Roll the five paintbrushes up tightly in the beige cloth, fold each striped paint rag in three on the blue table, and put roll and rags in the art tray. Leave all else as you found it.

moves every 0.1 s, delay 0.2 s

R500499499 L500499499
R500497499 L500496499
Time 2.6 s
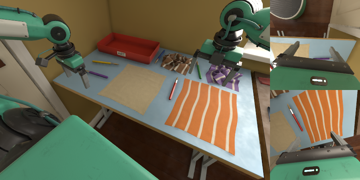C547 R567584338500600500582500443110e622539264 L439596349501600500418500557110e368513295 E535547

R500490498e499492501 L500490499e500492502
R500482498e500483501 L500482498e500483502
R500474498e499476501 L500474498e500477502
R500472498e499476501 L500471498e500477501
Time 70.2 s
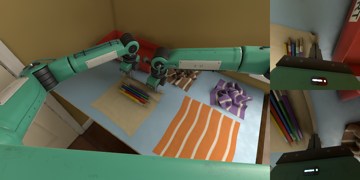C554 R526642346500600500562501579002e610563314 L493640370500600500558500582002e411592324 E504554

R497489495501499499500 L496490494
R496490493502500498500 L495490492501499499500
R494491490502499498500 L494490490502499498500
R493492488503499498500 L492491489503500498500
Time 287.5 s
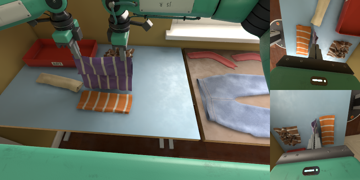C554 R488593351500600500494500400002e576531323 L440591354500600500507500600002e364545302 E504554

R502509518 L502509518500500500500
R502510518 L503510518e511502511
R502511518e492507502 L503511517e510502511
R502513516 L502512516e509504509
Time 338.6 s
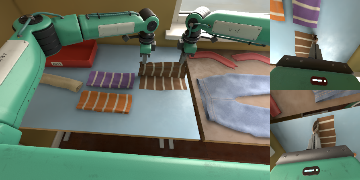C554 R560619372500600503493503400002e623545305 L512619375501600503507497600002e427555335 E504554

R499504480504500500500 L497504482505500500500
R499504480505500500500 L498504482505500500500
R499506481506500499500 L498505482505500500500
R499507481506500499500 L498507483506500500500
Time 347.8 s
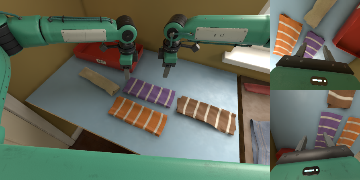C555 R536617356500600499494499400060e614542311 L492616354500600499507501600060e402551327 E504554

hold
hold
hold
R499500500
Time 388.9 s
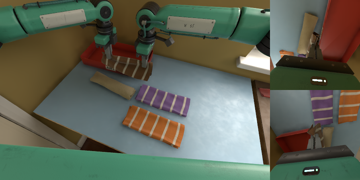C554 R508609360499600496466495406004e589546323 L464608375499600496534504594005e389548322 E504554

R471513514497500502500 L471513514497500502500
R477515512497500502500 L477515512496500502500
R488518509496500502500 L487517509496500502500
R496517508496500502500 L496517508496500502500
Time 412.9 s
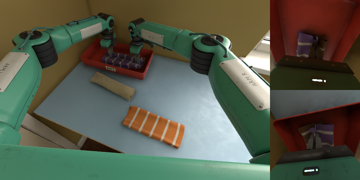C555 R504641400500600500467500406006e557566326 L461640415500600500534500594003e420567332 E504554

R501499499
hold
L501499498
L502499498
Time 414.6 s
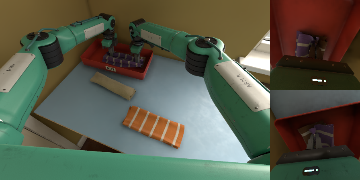C554 R504643403500600500467500406006e553567325 L462641417500600500534500594003e425568333 E504554

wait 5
R502499500501500499506 L501500500501500499510
R502499502502500499515 L502499502502500499518
R502499503503500499500 L502499504503500499500
R502498503503500499508 L502499503503500499508
R503498503503500499500 L502499503503500499500
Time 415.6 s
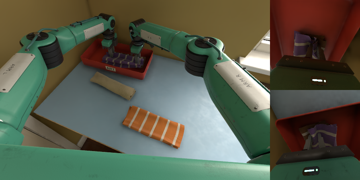C555 R505643403501600501467501406021e553567325 L462641418501600501534499594021e424568333 E504554

R503498503503500499509 L502499503503500499508
R503498504503500499500 L503499503503500499500
R503498504503500499508 L503499503503500499509
R502498503503500499500 L502498504503500499500
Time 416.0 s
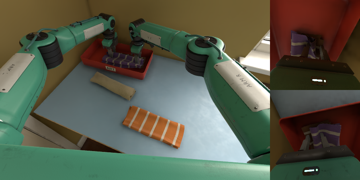C555 R505643405502600505467506406038e553567325 L463641420502600505534494594037e424568333 E504554

R502498502503500499500 L502499503503500499500
L502499502502500499500
R502498500 L501499500
R501495499 L500495499
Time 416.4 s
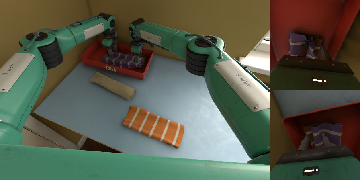C555 R506642408504599510467510406046e553566325 L464640422503600509534490594046e424568333 E504554

R501491498499500500500 L500492498499500500500
R501488497498500501500 L500489498
R501487497 L501488498499500501500
R502487497499500501500 L501488498499500501500
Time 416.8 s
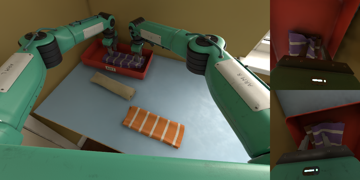C555 R506640408504600509467510406046e553565325 L464638422504600508533491594046e424567333 E504554

R501487497499500501500 L501488497498500501500
R500483495498500501500 L499484495498500501500e505491502
R498479492498500500503 L499478493498500501503
R498476491498500500500 L497475492498500501500
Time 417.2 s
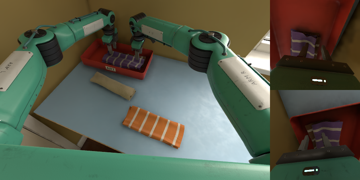C555 R506636407503600507467508406046e554563326 L464635422503600506533493594046e425566333 E504554

R498477492498500501500 L498476492498500501500
R500486494 L498485494
hold
hold
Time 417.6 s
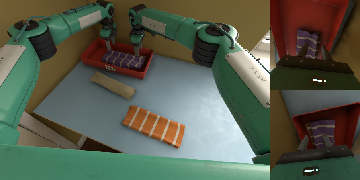C555 R505626405502600504467505406049e557557326 L463625420501600504534496594049e422559334 E504554

hold
hold
hold
hold
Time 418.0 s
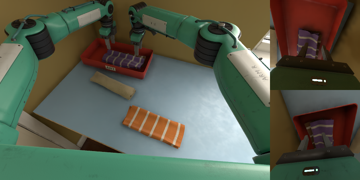C555 R505625404502600504467504406049e557557326 L463624419501600503534496594049e421558333 E504554

hold
R502499498
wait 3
R498505496499500500497 L500505494499500500497
R495512493 L498512489499500500496
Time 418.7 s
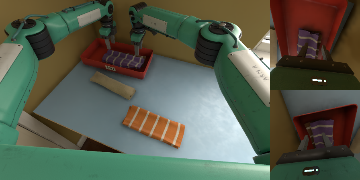C555 R506625404502600504467504406049e558557326 L463624419501600503534496594049e421558333 E504554

R494516491498500501500 L497516487499500501500
R494515492 L497515488499500501500
R494515492499500501500 L499515487498500501500
R495515493499500501500 L498515488
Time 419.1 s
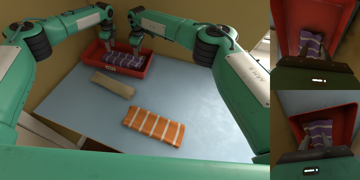C555 R503630402501600501466502406046e556560326 L462629416501600502534498594045e417561332 E504554

R497513495 L499512492e501505500
R499511498 L500508497
R501509500 L502506500
R502508500 L502507500500500500503
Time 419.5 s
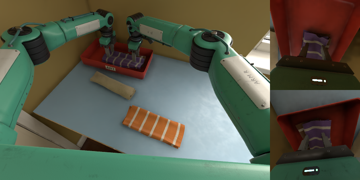C555 R501636400500600500466500406046e555563326 L461635412500600500534500594045e416562332 E504554

R502508500 L501507500
R502508500500500500503 L501507500
R501506499 L501505500
R502503500500500500505 L501503500500500500504
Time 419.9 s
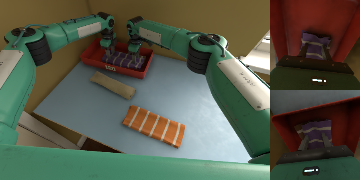C555 R502640401500600500466500406046e554565325 L461638413500600500534500594048e417564332 E504554

R502501500 L501501501
R501502500 L501501500
L501501500
R501500499500500500497 L501499499
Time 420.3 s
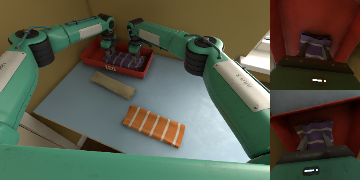C554 R502642402500600500467500406053e551567325 L462640414500600500534500594052e419566333 E504554

R501494499501500500496 L501493499
R501486498 L500486499
R502480498501500499503 L501482499
R501478497 L501480498
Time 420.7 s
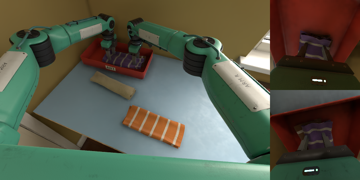C555 R502641402500600499467499406049e552566325 L462639414500600500534500594052e419565333 E504554

R502478496500500500500 L502479496
R504477494 L502478494
R505478492 L503477493e498488500
R504479493 L503479493e498488500
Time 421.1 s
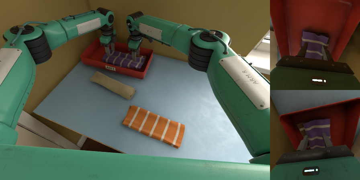C555 R502632401500600500467500406052e557560326 L462631413500600500534500594052e416560332 E504554

R502486495e502493500 L503485495
Re497500500
hold
hold
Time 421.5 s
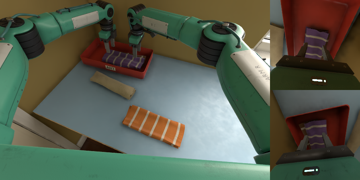C554 R503625399500600500467500406052e560556327 L463624411500600500534500594052e414556332 E504554

hold
hold
hold
L501498499
hold
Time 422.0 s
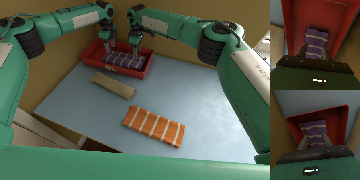C555 R503626399500600500467500406052e560556326 L463624411500600500534500594052e414556332 E504554

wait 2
R504497491 L503497491
R508496482 L506496483
R511495477500501500500 L509495477
R511495474 L511496475499501500500
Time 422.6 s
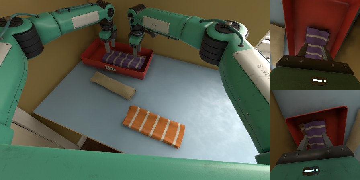C555 R504625397500600500467500406052e562556326 L464624409500600500534500594052e414556332 E504554

R512494472 L511496474
R513494470499500500503 L511496472
R514494468 L512495470
R514494465 L513496467500500500503
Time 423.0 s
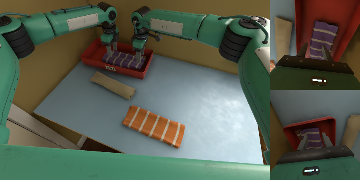C555 R508623387500600501466501406052e575553326 L468622400500600499534500594052e408555330 E504554

R515495464499501501500 L514496466
R516495462 L515496465
R516496461 L515496464499501500500
R516497460499500500500e517499495 L515497462e497494499
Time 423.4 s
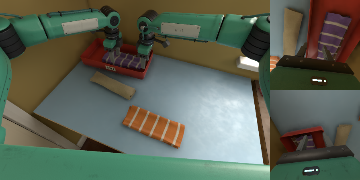C554 R514621373500600500465500406055e589549323 L473621387500600500534500594055e402554328 E504554

R517498459e527495489 L516497461
R518498458e529494487 L516498461
R518499458e527496487 L516499460
R517502458499501500503e525498487 L516501460499500501503
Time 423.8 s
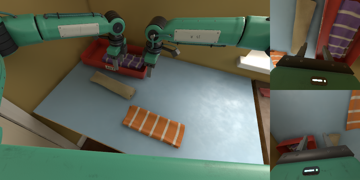C555 R521620356500600499465499406055e601547318 L480620371500600499535501594055e399551327 E504554

R517502459e523500487 L516502461
R517503459e524502486 L516503461499501500500
R517505460499500500500e520502487 L515504462
R516507460e520503487 L515505463
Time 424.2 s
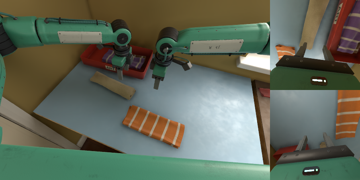C554 R529621337499600499464499407058e615545311 L487621353499600499535502593058e400550327 E504554

R515508462 L514507464
R515509463 L514508465
R514510465499500500500 L513508466
R513510466 L513508468499501500500
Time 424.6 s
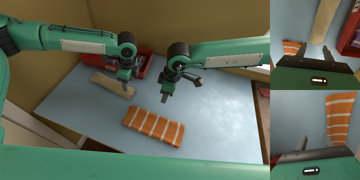C554 R534624324499600499464498407058e622546307 L492624340499600498536502593058e402551329 E504554

R513511469 L512508470
R512511471499501500500 L511509472
R511510473 L510508474
R509509475e508505492 L509508476
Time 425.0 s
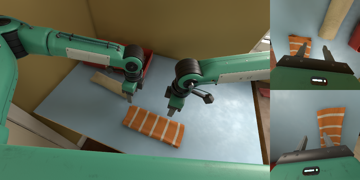C554 R540629310499600498464498407058e629550302 L498628328499600498537503593058e407554330 E504554

R508508478e507503493 L508507479
R507507481 L506506482
R504504488 L503503489
hold
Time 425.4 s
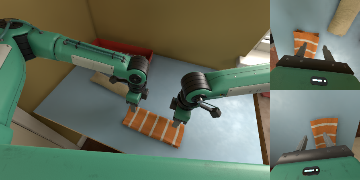C554 R544633301499600497463497407058e633552298 L502631318499600498536503593058e412557332 E504554

hold
hold
L500499499
hold
